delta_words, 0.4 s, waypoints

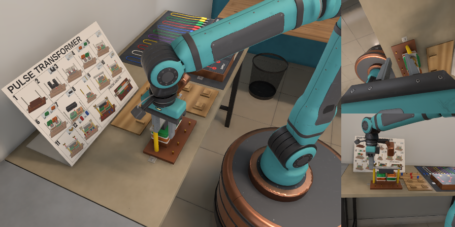R -21 592 528, 0 100 1, -86 0 50, 38. Camera 726, 0 70 71, 100 0 0

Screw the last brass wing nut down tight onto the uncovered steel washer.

R left 22 down 1 away 16 ccw 13 open 1
